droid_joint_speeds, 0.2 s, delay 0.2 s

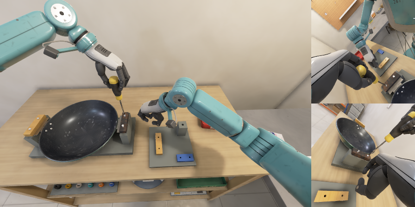R joints 53 20 -53 106 51 -79 3, 457 1 142, 0 0 -100, 49 87 0, 6, tips 17 32 106, 18 63 108, 6 43 75. L joints 98 34 -78 78 119 -81 -55, 510 118 301, 0 -1 -100, 17 99 -1, 23, tips 16 -26 124, 24 -64 126, 6 -63 125. Torso joints 320. Base. Head -3 46. Camera 144 -4 577, 70 -4 -72, -5 -100 0

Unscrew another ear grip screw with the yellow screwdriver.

[0.00, -0.01, 0.00, -0.01, 0.00, 0.00, 0.00, 0.94, 0.000, 0.000, 0.000, 0.000, 0.000, 0.000, 0.000, 0.000, 0.000, -0.02, 0.23, -0.08, 0.44, -0.28, 0.46, 0.74, 0.92, 0.000, 0.000, 0.000, 0.000, 0.000, 0.000, 0.000, 0.000, 0.000, 0.000, 0.000, 0.000, 0.00, 0.00, 0.00]
